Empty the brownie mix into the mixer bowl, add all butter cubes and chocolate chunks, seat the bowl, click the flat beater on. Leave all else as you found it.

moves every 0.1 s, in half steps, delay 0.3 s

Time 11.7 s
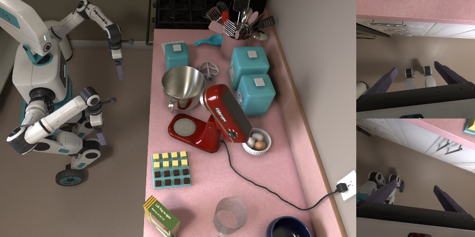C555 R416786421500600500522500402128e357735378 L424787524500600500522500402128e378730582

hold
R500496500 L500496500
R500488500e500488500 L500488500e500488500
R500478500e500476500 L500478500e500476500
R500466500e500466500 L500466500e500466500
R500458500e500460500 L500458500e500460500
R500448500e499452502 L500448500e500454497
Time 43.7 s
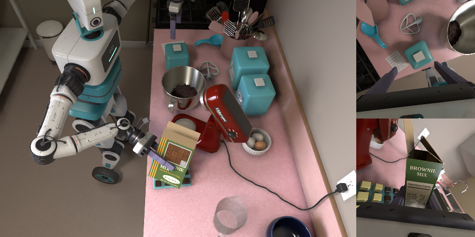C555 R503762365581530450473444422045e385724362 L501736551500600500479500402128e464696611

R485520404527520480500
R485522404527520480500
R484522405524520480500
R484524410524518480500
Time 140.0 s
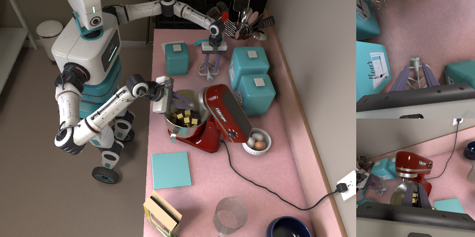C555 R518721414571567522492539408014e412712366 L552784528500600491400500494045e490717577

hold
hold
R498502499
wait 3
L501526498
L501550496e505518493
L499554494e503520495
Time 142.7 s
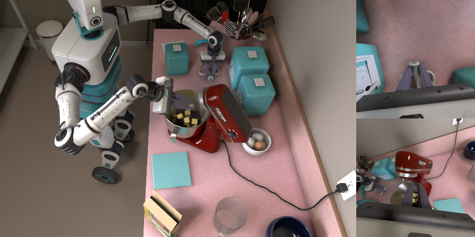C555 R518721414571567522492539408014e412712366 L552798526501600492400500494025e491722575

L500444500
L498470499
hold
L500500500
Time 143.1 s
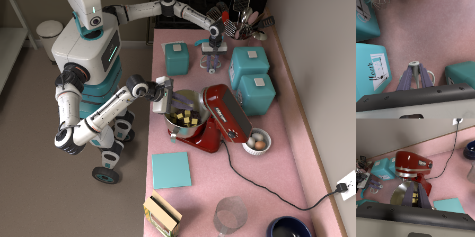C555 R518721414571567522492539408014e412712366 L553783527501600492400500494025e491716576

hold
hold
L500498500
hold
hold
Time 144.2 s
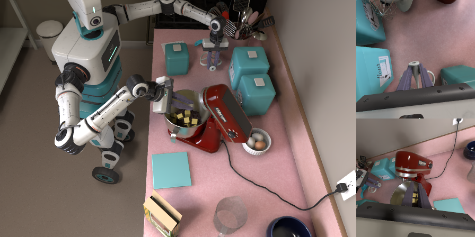C555 R518721414571567522492539408014e412712366 L552774521500599487401498489025e491713574

L467430412475480507500e494480498
L467432412474478506500e496478499
L464434413475478507500e494484501
L462434412475480507500e497490498
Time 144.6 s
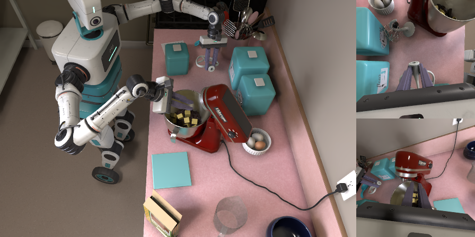C555 R518721414571567522492539408014e412712366 L546759503499595469404490475025e490709572

L462436409474480506500e498488496
L462440409473478507500e499490494
L461442406474478509500e498488489
L463446404475480507500e498488486
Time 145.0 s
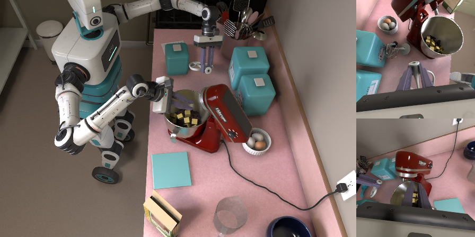C555 R518721414571567522492539408014e412712366 L538745484501587451409480463025e490705572

L464450403475480507500e498488482
L465458401474478506500e500488476
L467474398474478506500e501494471
L473496400475480507500e503502468
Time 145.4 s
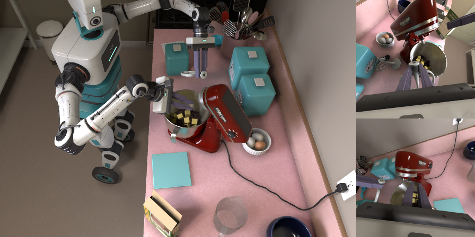C555 R518721414571567522492539408014e412712366 L530733463506576436418467453025e489703569

L490532421478484506500e508516471
L506566447485488504500
L516572474492492501500
L516556492
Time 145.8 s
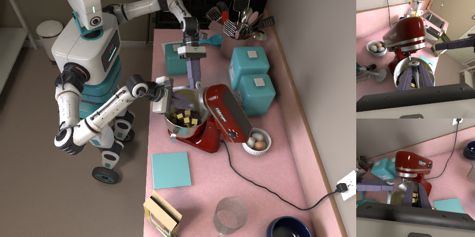C555 R517721414571567522492539408014e412712366 L523729441514564424427454449025e490701563

L510530500
L503512502502500501500
hold
hold
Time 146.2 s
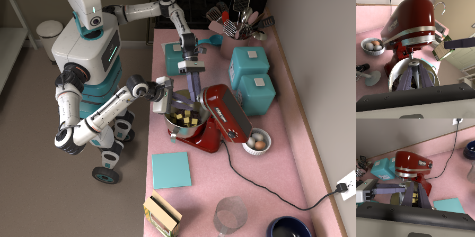C555 R518721414571567522492539408014e412712366 L526742436517559421430451448025e491708560

hold
hold
hold
hold
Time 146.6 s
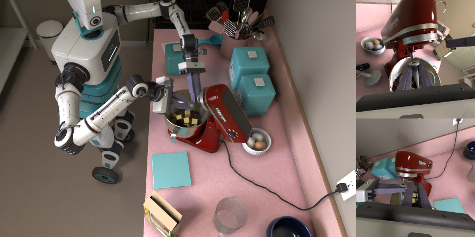C555 R518721414571567522492539408014e412712366 L526743436517560422430451448025e492709560

hold
hold
hold
hold
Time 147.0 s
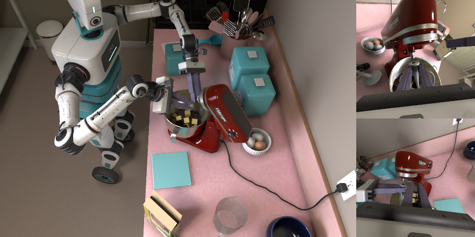C555 R518721414571567522492539408014e412712366 L526743436517560422430451448025e492709560

hold
hold
hold
hold
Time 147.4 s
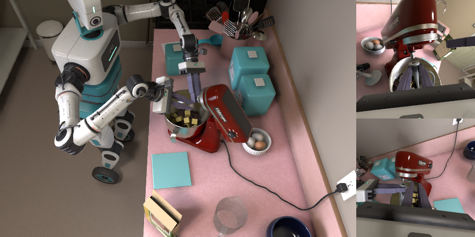C555 R518721414571567522492539408014e412712366 L526743436517560422430451448025e492709560

hold
hold
hold
hold
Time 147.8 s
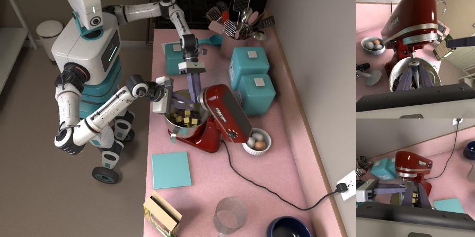C555 R518721414571567522492539408014e412712366 L526743436517560422430451448025e492709560

hold
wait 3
L500498500
L506494499
L510488497
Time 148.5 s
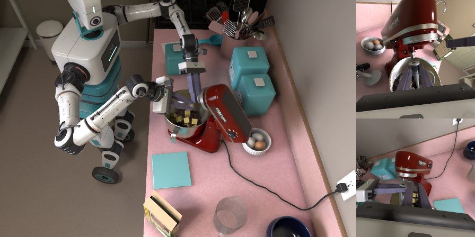C555 R518721414571567522492539408014e412712366 L526743436517560422430451448025e492709560

L510488497
L508490496
L508492496
L505494496
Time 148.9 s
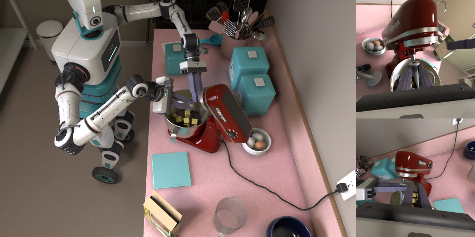C555 R518721414571567522492539408014e412712366 L528742436517560422430451448025e492709559

L507492497
L507492497
hold
hold
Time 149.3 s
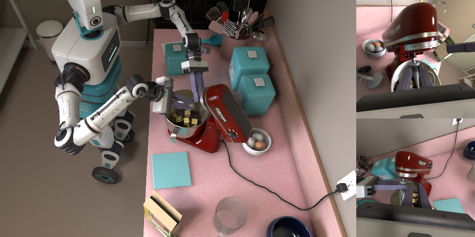C555 R518721414571567522492539408014e412712366 L529740435517560422430451448025e492709558

hold
L500498500
hold
hold
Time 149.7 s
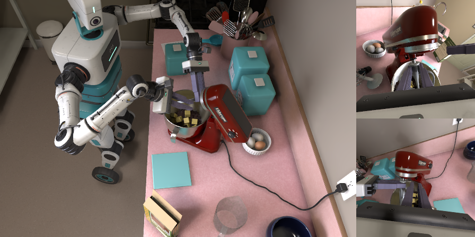C555 R518721414571567522492539408014e412712366 L530740434517560422430451448025e492709557

hold
hold
hold
hold
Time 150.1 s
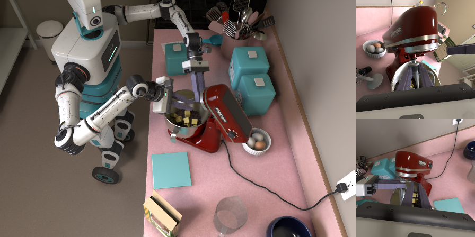C555 R518721414571567522492539408014e412712366 L530740434517560422430451448025e492709557

hold
R517496483
R539492466
R561488455
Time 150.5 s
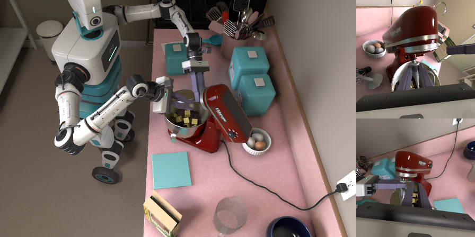C555 R518721414571567522492539408014e412712366 L530740434517560422430451448025e492709557

R578482453500498500500
R588476460
R594476471
R600478488e581470555
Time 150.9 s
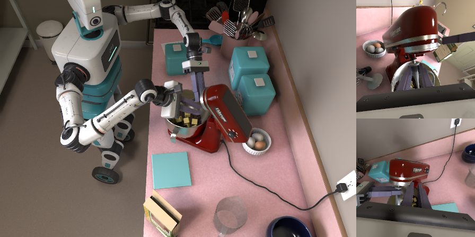C555 R527719406571567523492539408014e417711368 L530740434517560422430451448025e492709557

R600482505e581468565
R593490532 L502496501
R580504553 L503496500
R559514565 L504496498
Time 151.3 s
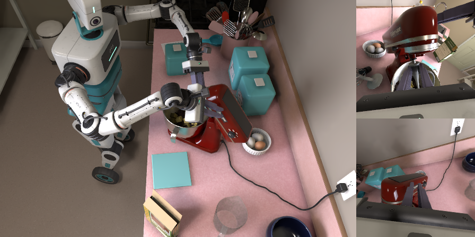C555 R548714401570567524493540408014e433707378 L530740434517560422430451447025e492709557

R538518564498502499500 L504494498
R516516546 L504494498
R503512527 L503494500
R495510514 L504494498
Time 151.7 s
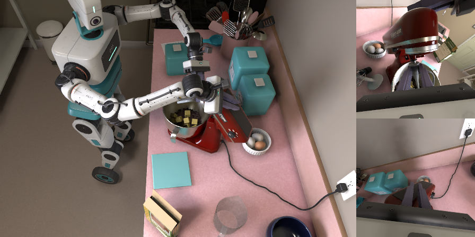C555 R563716413570567523493539408014e448703392 L531739434517560422430451448025e492709556

R491510509 L504494498
R491510506 L508492496
R492508504 L513488495
R491508506 L517482493497498500500
